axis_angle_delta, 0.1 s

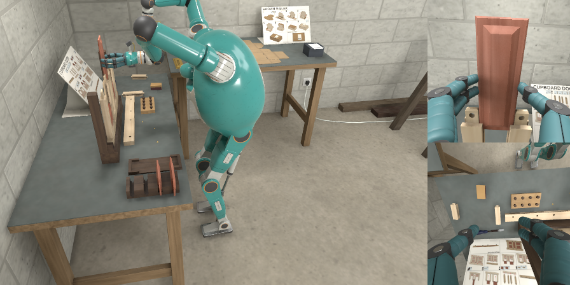R 335 -389 1078, 10 -1 -99, 1 100 -1, 68, tips 0 -43 145, 12 42 146, -12 42 146. L 529 -9 1145, 100 2 1, 2 -100 0, 64, tips 0 40 145, 12 -41 146, -12 -40 146. Base. Camera 325 1516 1703, -16 -81 -57, -98 19 1

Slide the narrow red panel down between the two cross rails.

right position: 0.3 0.5 0.2; rotation: 0.42 -0.09 -0.90 1.7; gripper: 6.5; thumb: 0.0 0.2 0.0; index: 0.0 -0.2 0.0; middle: 0.0 -0.2 0.0
left position: 0.0 0.0 -0.6; gripper: 4.9; thumb: 0.0 -3.1 -0.9; index: 0.0 2.5 -0.5; middle: 0.0 2.5 -0.5
base: 0.0 0.0 0.0
